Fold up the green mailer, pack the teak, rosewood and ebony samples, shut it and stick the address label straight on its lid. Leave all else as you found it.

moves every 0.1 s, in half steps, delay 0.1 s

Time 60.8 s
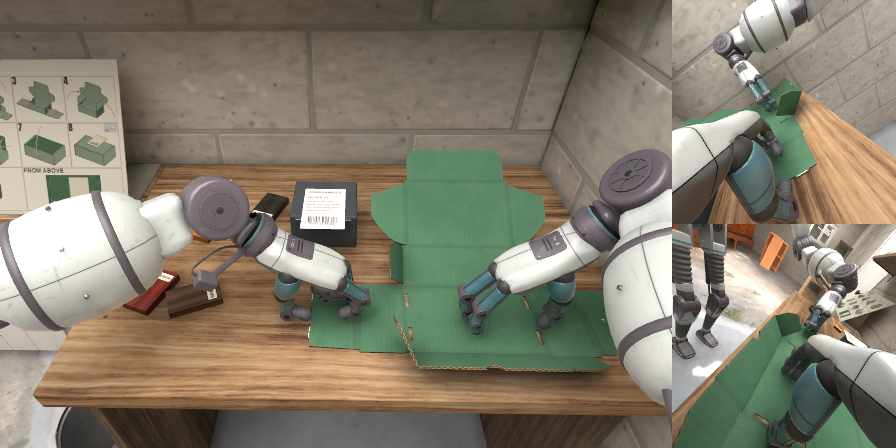C540 R562632353500600500400500501083t520507653i532610655m507610654e563584252 L493637359514599500401514502026t524474633i525411636m509446593e366587302

L519502500498500482500
L513496499497500469500
L512492500498500463500t499496498e480528461
L512488500499500461500t499495498e483528459
L513484501500500460500t500494497
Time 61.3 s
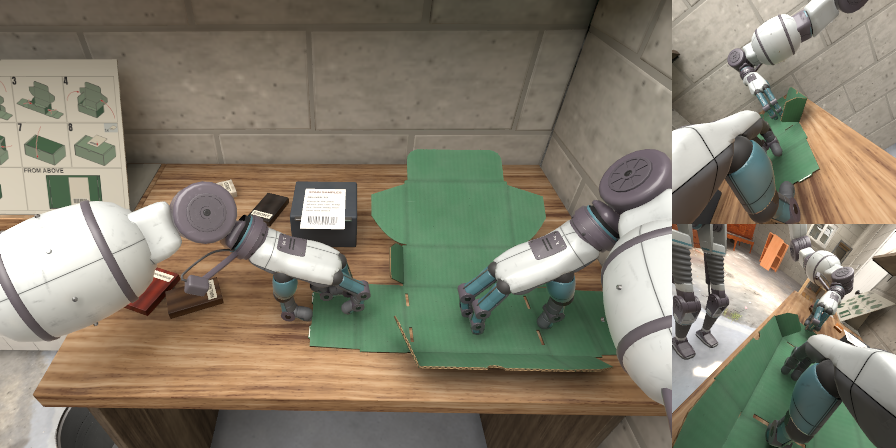C540 R562632353500600500400500501082t521506653i531608655m506609654e563584252 L494635359532595499405532502029t524477635i525411636m509446593e362592295

L513480501500500462500t500493497
L519474500498500468500t501493497
L528468499498500475500
Rm500501500 L542474499499500484500t502494498
Rt501499500i499508500m499502500 L551486498
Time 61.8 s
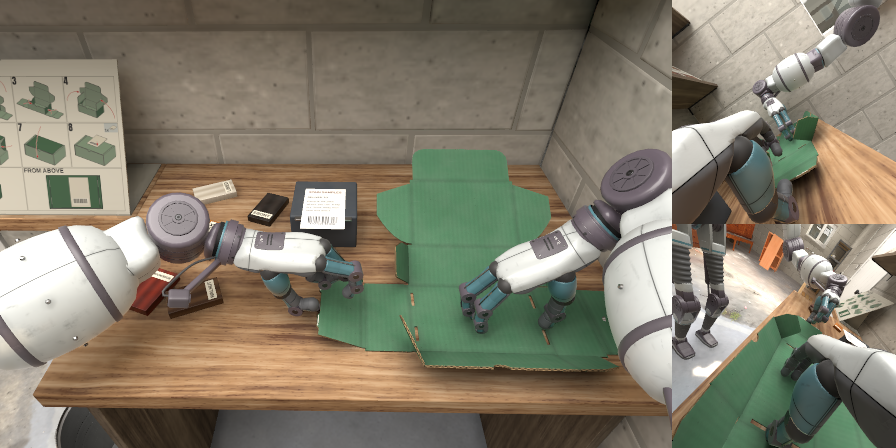C540 R562632354500600500400500501080t521506653i531604655m506609654e563583252 L497626359556583500417556502024t523473631i525411636m509446593e363597288

Ri499509500 L544500498t501497502
Ri499511499 Lt502500504
Ri499512499 Lt502504506
Ri499512500 Lt502507508
Ri499513500m500500501 Lt502509509
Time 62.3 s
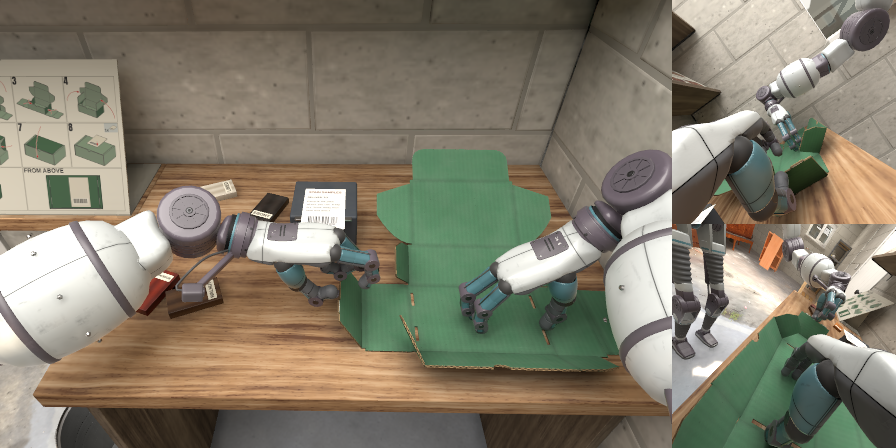C540 R563632353500600500400500501082t521505653i530605654m505611654e563583251 L502623359557582500418557502016t523465627i525411636m509446593e366597290

Ri499514500 Lt503511509
Ri499516499 L512518500t503513509
Ri499516499m501500501 L502508499t503514509
Ri499517499 L490502499t503515509
L478510502t504511507
